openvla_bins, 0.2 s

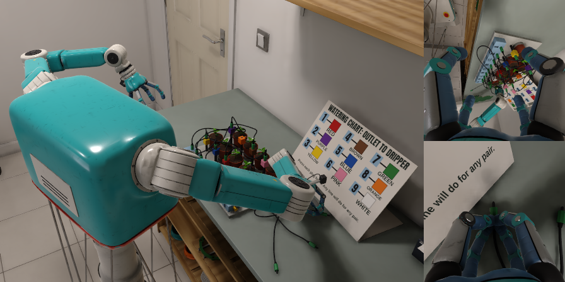R 359 232 1315, 62 77 17, -77 63 -2, 1, tips 0 -5 119, 5 0 119, 0 9 121, -10 0 121. L -234 -142 1496, 52 77 36, 1 -43 90, 99, tips 0 56 123, 56 0 123, 0 -56 123, -56 0 124. Base. Camera 1003, 0 -81 -59

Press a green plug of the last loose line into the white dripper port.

128 128 128 128 128 128 0 128 128 128 128 128 128 128 128 128 128 128 128 128 128 128 128 128 128 201 128 128 128 128 128 128 128 128 128 128 128 128 128 128 128
